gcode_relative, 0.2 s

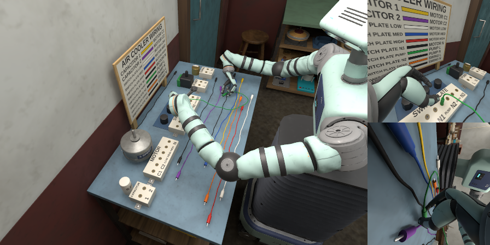R 492 -271 771, 32 63 -71, -89 45 0, 12, tips 12 22 104, 13 56 105, 5 36 62. L 647 -3 911, -21 -69 -69, -96 29 0, 12, tips 13 -22 104, 13 -57 105, 5 -37 63. Base. Camera 362 707 1581, 25 -63 -74, -94 -35 -2

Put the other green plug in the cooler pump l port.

T1 G91 G1 X0.0 Y0.0 Z0.0 A0.0 B0.0 C0.0 S11.9
T2 G91 G1 X0.0 Y0.0 Z0.0 A0.0 B0.0 C0.0 S12.3
